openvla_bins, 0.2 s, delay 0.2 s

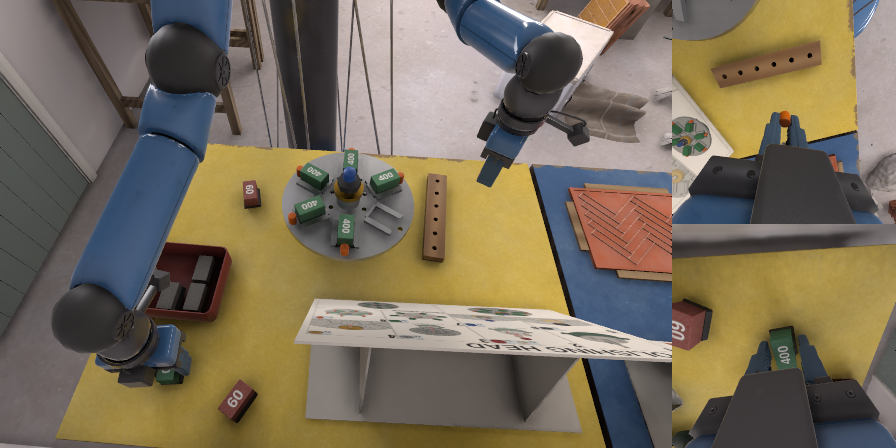R -265 224 592, -1 55 83, -100 4 -4, 41. L 278 -90 683, -1 55 84, 56 -69 46, 14. Base. Camera 645, 1 -55 -84

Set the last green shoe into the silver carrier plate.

128 128 128 128 128 128 3 128 128 128 128 128 128 0 128 128 128
